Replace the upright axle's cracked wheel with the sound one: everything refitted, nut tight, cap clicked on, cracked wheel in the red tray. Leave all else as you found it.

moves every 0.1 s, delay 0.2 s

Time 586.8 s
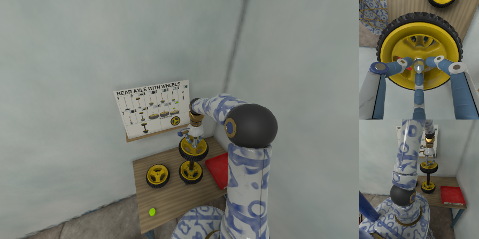C539 R517640371500600500514500599029t500478647i520511646m480512647e533544299

R500500500500558499500
R500500500500558499500e495500499
R500500500501557499500
R500500500501557499500
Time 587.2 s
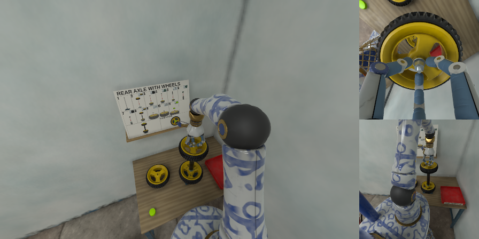C539 R517640371500600500585500552029t500478647i520511646m480512647e529544298

R500500500501558500500
R500500500500558500500
R500500499500554499500
R500499500500534499500
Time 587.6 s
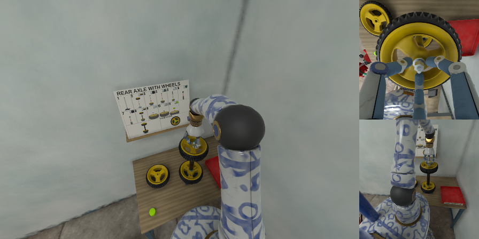C539 R517640371500600500595500469029t500478647i520511646m480512647e526544298

R500499500
R501500500500502500500
R500500500
hold
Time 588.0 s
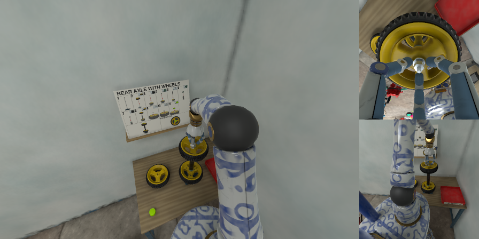C539 R517640371500600500567500426029t500478647i520511646m480512647e523544298

Rt500503500i498499500m503498500
R500500500501502500500t500505500i496498500m505497500
R500500500501505500500t500505500
R500500500500504500500t500505500i496498500m505497499
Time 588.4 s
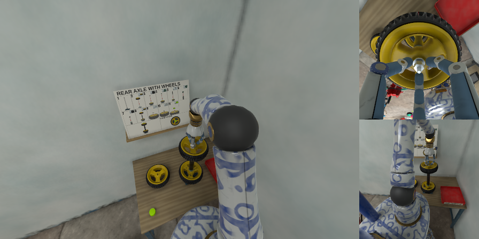C539 R517640371500600500566500425027t500479647i519511646m481511647e523544298

Rt500505500i496498500m505497499
Rt500505500i496498500m505497500
Rt500503500i496498500m500499500
Rt500500499i496497500
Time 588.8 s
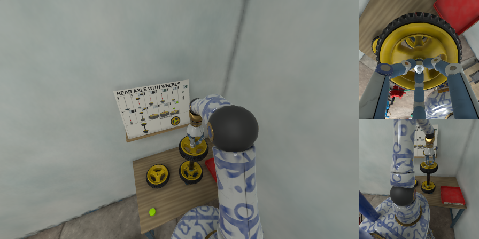C539 R517640371500600500563500422016t500485647i515509647m486508647e523544297

R501500500500496500500t500504498i497498498m505497497
R500500500500478500500t500508496i493496495m511494494
R500500500500458500500t500510496i491495495m513493494
R501499500500448501500i491494495
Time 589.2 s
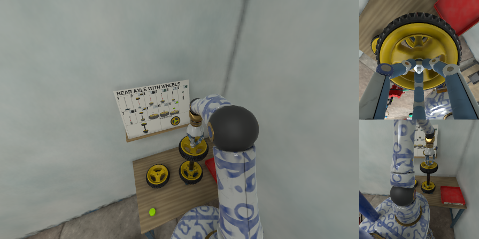C539 R517640371500600500565500424014t500485647i513507647m486508647e523544297

R501499500499447501500t500510495i490493494m513493493
R501499500499447500500t500511495i488492493m514492492
R500499500500447500500t500512494m515492492
R500499500500446501500
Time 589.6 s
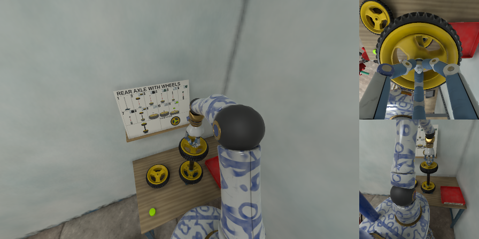C539 R517640371500600500600500494012t500486647i512507646m488507647e526544298

R500499500500446501500
R501499500500446501500
R501499500500446500500
R500499500499447500500
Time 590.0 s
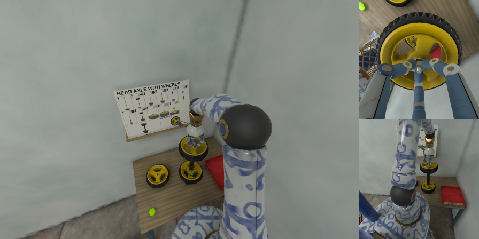C539 R517640371500600500580500560012t500486647i512507646m488507647e530544298

R500499500499447500500
R500499500500447501500
R500499500500447501500
R500499500500446500500
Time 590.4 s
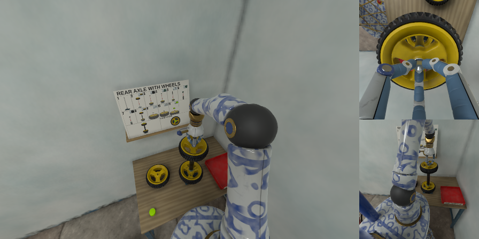C539 R517640371501600500512500599012t500486647i512507646m488507647e533544299

R500499500499446500500e512502503
R500499500499447500500
R500499500500447501500
R500499500500447501500
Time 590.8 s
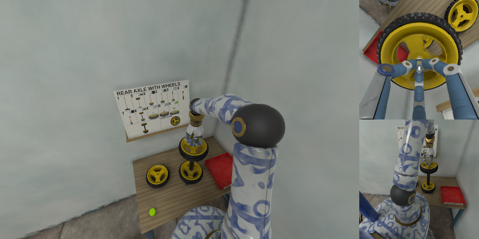C539 R517640371501600500429500570012t500486647i512507646m488507647e537544300

R500499500500446500500
R500499500500446500500
R500499499500446500500
R500499499499447500500
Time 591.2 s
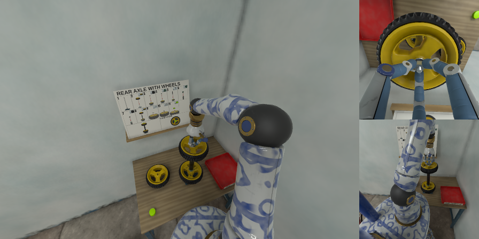C539 R517640371500600501400500498012t500486647i512507646m488507647e541545300

R500499499499447500500
R500499500500447501500
R500498499500450501500
R500498499500469500500
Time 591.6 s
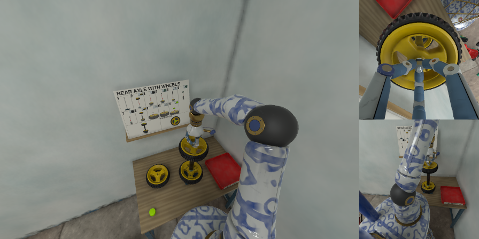C539 R517640371500600500432500426012t500486647i512507646m488507647e546546302

R500499500500489500500
Rt500510495i490494494m512493493
Rt500508496i492495495m510494494
hold
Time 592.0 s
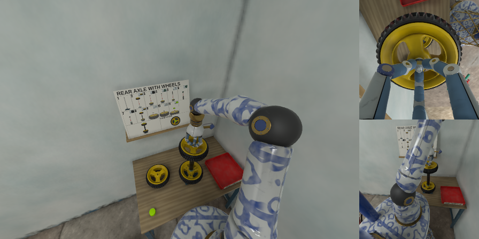C539 R517640371500600500465500406012t500486647i512507646m488507647e549547303

hold
R500498499
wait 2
R501498499500497500500t500507497i493496497m508495496
R501498500500495500500t500502499i498499499m503498499
R500498500500496500500t500499500i501500500m500501500
Rt500499500i502500500m499501500
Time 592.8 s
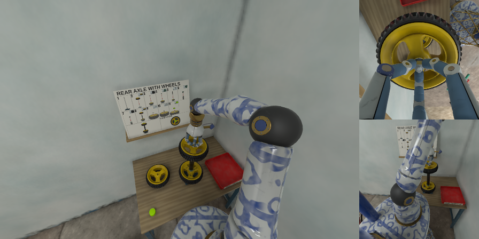C539 R517640371500600500466500406012t500486647i513507646m488507647e549547302

Rt500498500i502501500
R500499499500504500500t500498499i502501499m498501499
R500500499500524500500t500494500i505503500m495503500
R500500500500546499500t500494500m495503500
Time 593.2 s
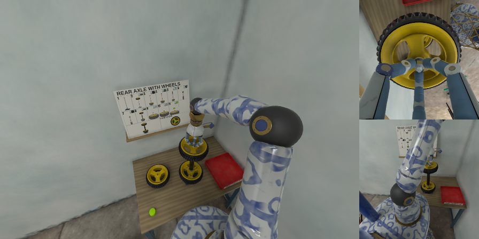C539 R517640371500600500469500405016t500484647i514508647m486508647e550547303

R500500500500556499500m496503500
R500500500500557500500
R500499500500558500500
R500499500500558499500
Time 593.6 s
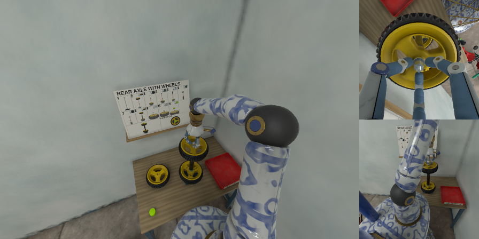C539 R517640371500600500423500437027t500478647i519511646m481511647e545546301

R500500500500558499500
R500500500500558500500
R500500500500558500500
R500500500500558499500
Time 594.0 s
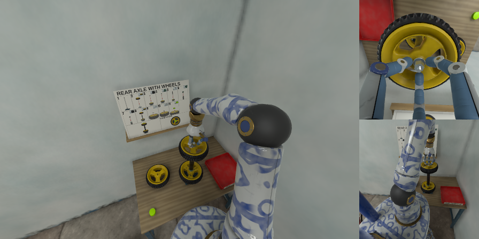C539 R517640371500600500402500518029t500477647i519511647m481512647e540545300

R500500500500558499500
R500500500501558500500e494499498
R500499500501557500500
R501499500500558499500
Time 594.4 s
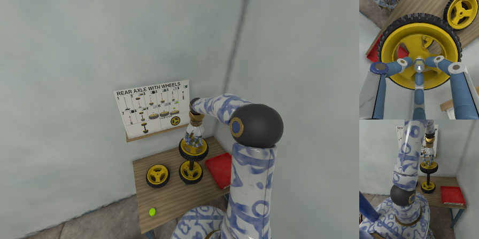C539 R517640371500600500451500587029t500477647i519511647m481512647e536544299

R500500500500558499500
R500500500500558500500
R500500500501558500500
R500500500501558499500
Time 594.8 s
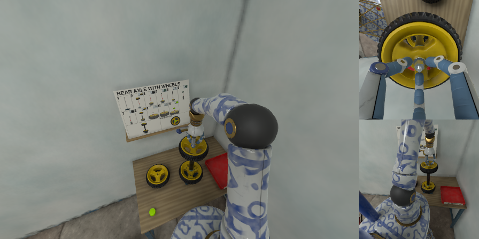C539 R517640371500600500535500594029t500477647i519511647m481512647e532544299

R500500500500558499500
R500500500500558500500
R501500500501558500500
R500499500501558499500
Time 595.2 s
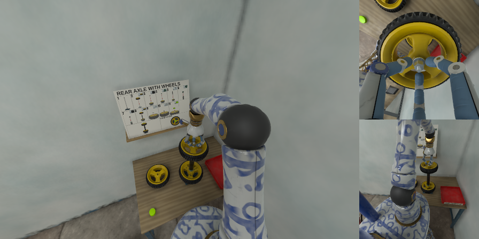C539 R517640371500600500594500533029t500477647i519511647m481512647e528543298

R500499500500558499500
R500500500500553500500
R500500500500533500500
R500500500500512499500
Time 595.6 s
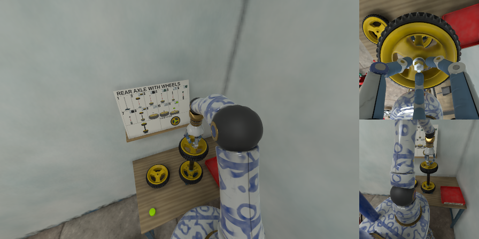C539 R517640371500600500586500449029t500477647i519511647m481512647e525544297

R500500500
R500500500500500500500
Rt500504500i498499500m503498500
R500500500500504500500t500506500i496498500m505497500
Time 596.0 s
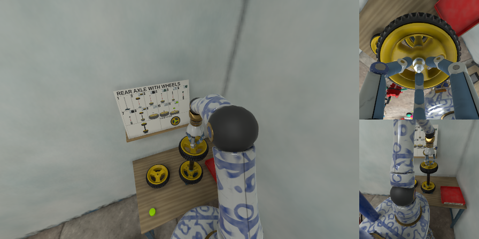C539 R517640371500600500567500426029t500477647i519511647m481512647e523544297

R500501500500508500500i496498500
Rt500506500i496498500m505497500
R500500500500502500500t500506500i496498500m505497500
Rt500506500i496498500m505497500
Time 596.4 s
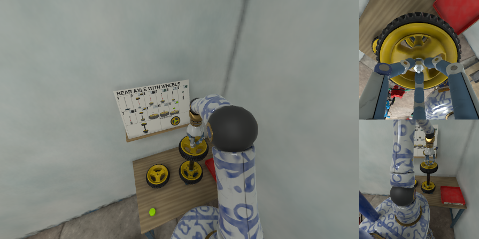C539 R517640371500600500561500421019t500483647i516509647m485509647e523544297

Rt500500499i496498500m501499499
Ri498499500
R501500500500496500500t500507497i495497497m507495496
R500500500500477500500t500512496i491495495m513493494
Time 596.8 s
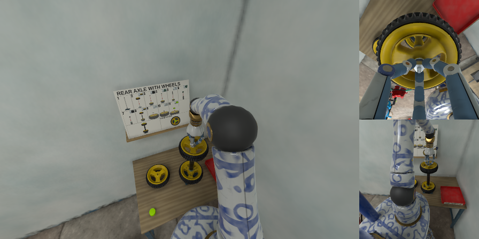C539 R517640371500600500561500421014t500485648i513508647m487508648e523544297

R500500500500458501500t500512496i491495495
R501499500500449501500t500511495i491494494m513493493
R501499499500446500500t500511494i489493493m514491492
R501500499500446500500t500513494i488492493m515491492
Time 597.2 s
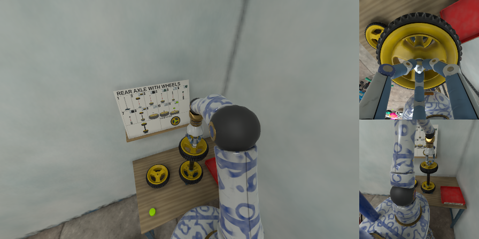C539 R517640371500600500588500453012t500487647i512508647m488508647e524544298

R501499500500446501500m515490491
R501499500499446501500t500513494i487492493
R501499500499446500500e512500502
R501499500500446500500m515491491
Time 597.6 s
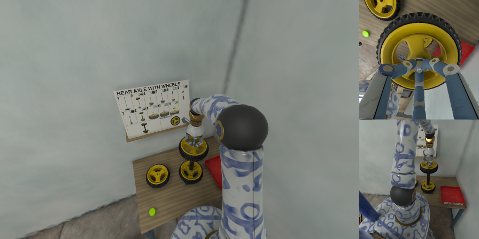C539 R517640371500600500595500532012t500486647i512507646m488507647e528543298

R501499500500446501500
R501499500500447501500
R501499500500447500500
R500499500500446500500
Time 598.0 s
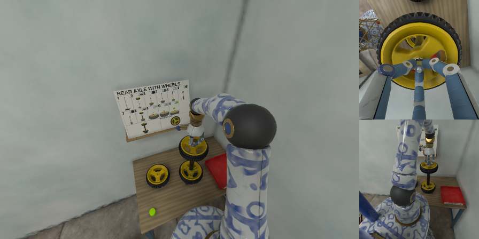C539 R517640371500600500542500591011t500487647i512507646m488507647e532544299

R500499500500446500500
R501499500499447501500
R501499500499447500500
R500499500500446500500
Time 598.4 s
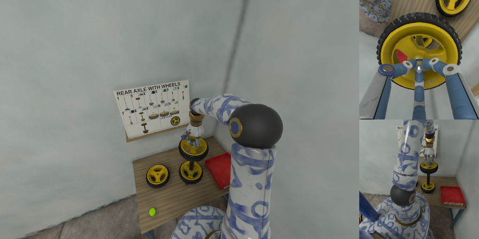C539 R517640371500600501464499593011t500487647i512507647m488508647e535544299

R500499500500446501500
R500499500500446501500
R500499500500447500500
R500499500500447500500
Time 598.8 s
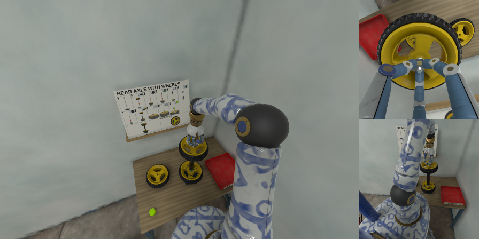C539 R517640371500600500407500538011t500487647i512507647m488508647e539544300

R500499500500446500500
R500499499500446500500
R500499499500446500500i487491492m514490492
R500499499500446501500e516505504
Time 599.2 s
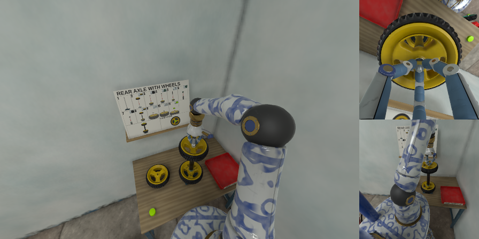C539 R517640371500600500409500459011t500487647i512507647m488508647e543545301

R500499499500450501500
R500499500500469500500
R500499500500489500500
Rt500511494i489492493m513492492
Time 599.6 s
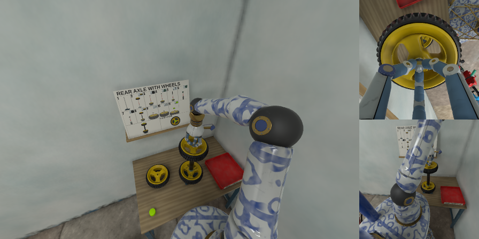C539 R517640371500600500455500411011t500487647i512507646m488507647e549547302

Rt500510495i491494494m510493494
R500499499500500500500t500507497i493495496m508494496
R500499499500497500500t500503499i498498499m503498499
R500499499500495500500t500499500i501500500m499500500
R500499500500496500500i501501500m499501500
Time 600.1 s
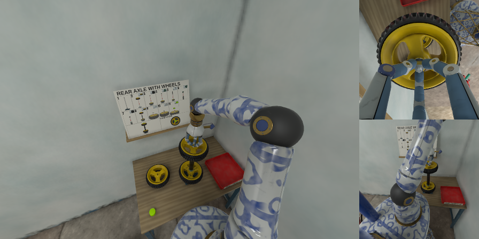C539 R517640371500600500464500407012t500487647i512507646m488508647e550547302

Rt500499500i501501500m499501500
Rt500498500i502501500m499501500
R500500500500504500500t500494499i505502500m496503499
R500500500500524500500t500492499i506503500m494503499
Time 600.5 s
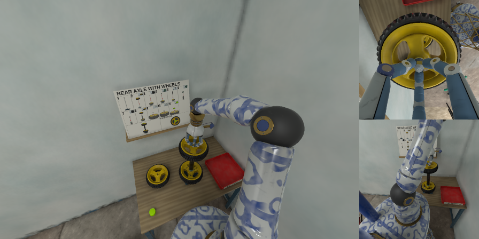C539 R517640371500600501469500405016t500484648i514508647m486508648e550547302

R500500500500546500500t500495499m495503499
R500499499500556500500i502502500m497501500
R500499500500558499500
R500500500499558499500
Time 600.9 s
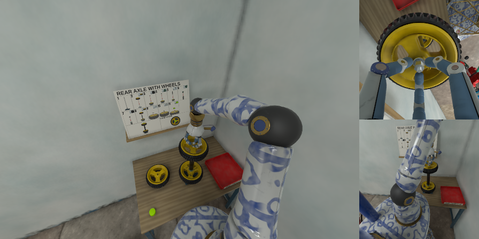C539 R517640371500600501438500421028t500477647i519511647m481511647e548547302

R500500500500558500500
R500500500500558500500
R500499500500558500500
R500500500500558499500
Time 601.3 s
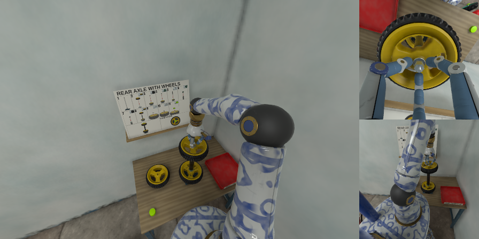C539 R517640371500600500400500497029t500477647i519512647m480511647e542545300

R500500500500558499500
R500500500500558500500
R500500500500558500500
R500500500500557499500
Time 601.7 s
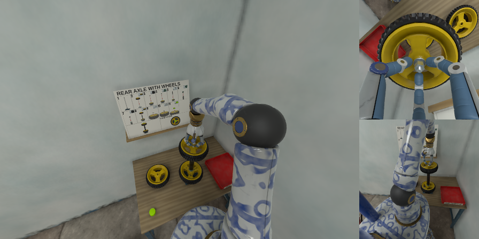C539 R517640371500600500433500575029t500477647i519512647m480511647e537544300

R500499500501557499500
R500499500501558500500
R501500500500558500500
R500500500500558500500
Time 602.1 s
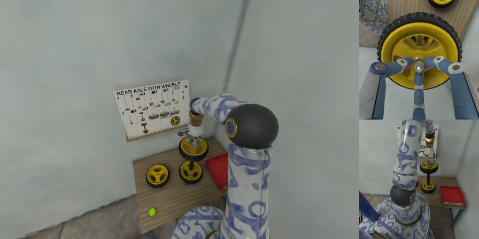C539 R517640371500600500514500599029t500477647i519512647m480511647e533544299

R500500500500558499500
R500500500500558499500
R500500500500558499500
R500500500501558500500e495500499
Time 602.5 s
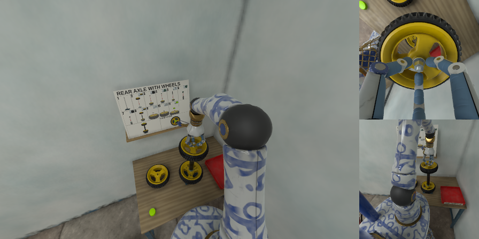C539 R517640371500600500579500562029t500477647i519512647m480511647e529543298

R500500500501558500500
R500500500500558499500
R500500500500553499500
R500499500500533500500
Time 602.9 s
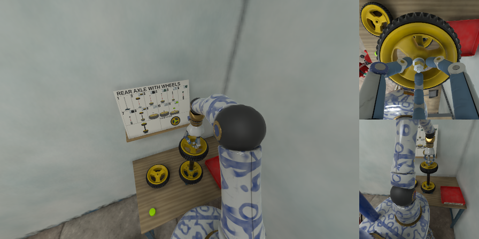C539 R517640371499600500595501468029t500477647i519512647m480511647e526543298

R500499500500512500500
R500500500
hold
hold
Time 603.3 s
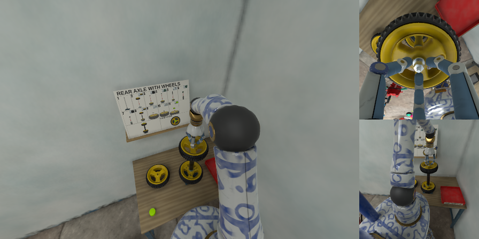C539 R517640371500600500567500426029t500477647i519512647m480511647e524544297

hold
R500500500500504500500t500505500i495497500m505497500
R500500500500508500500
R500500499500506500500t500505500i495497500m505497500
Rt500505500i495497500m506497500
